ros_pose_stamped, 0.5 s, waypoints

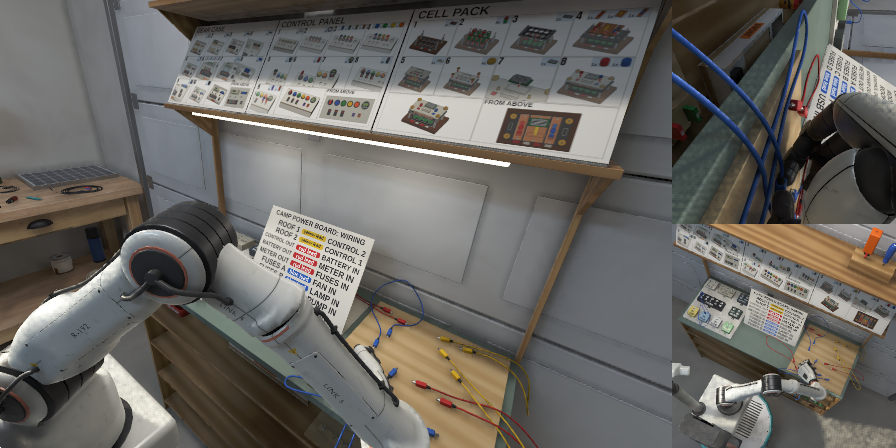R 526 -373 17, 81 -7 -58, 9 100 0, 0, tips 24 52 154, 27 79 157, 9 61 100, -14 57 90, -30 56 81. Base. Camera 11 -547 662, 78 48 -40, 55 -84 6
pose: {position: {x: 0.5257, y: -0.3732, z: 0.0172}, orientation: {x: 0.039, y: 0.889, z: -0.019, w: 0.456}}
gripper: {position: 0.0000}
thumb: {thumb_x: 0.0239, thumb_y: 0.0517, thumb_z: 0.1543}
index: {index_x: 0.0274, index_y: 0.0790, index_z: 0.1572}
middle: {middle_x: 0.0093, middle_y: 0.0612, middle_z: 0.1005}
ring: {ring_x: -0.0139, ring_y: 0.0572, ring_z: 0.0897}
little: {little_x: -0.0298, little_y: 0.0558, little_z: 0.0809}
base: {forward: 0.0000, left: 0.0000, turn_left: 0.000}

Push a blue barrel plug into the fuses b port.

pose: {position: {x: 0.5252, y: -0.3738, z: 0.0158}, orientation: {x: 0.036, y: 0.890, z: -0.021, w: 0.453}}
thumb: {thumb_x: 0.0263, thumb_y: 0.0631, thumb_z: 0.1493}
index: {index_x: 0.0291, index_y: 0.0652, index_z: 0.1503}
middle: {middle_x: 0.0093, middle_y: 0.0614, middle_z: 0.0918}
ring: {ring_x: -0.0137, ring_y: 0.0584, ring_z: 0.0818}
little: {little_x: -0.0295, little_y: 0.0577, little_z: 0.0743}
base: {forward: -0.0001, left: -0.0002, turn_left: 0.000}
